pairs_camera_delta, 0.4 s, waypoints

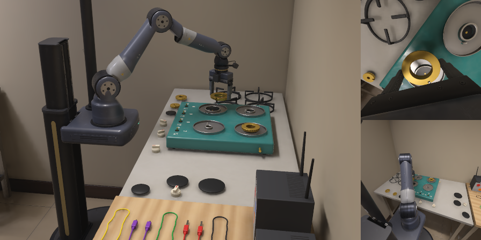R 194 -121 2071, 0 92 39, 74 26 -62, 94. Base. Camera 1650, 0 -92 -38

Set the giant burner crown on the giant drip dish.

position x=-28 y=+18 z=-24 grip=-14 | base forward=+0 left=+0 turn_left=+0.0
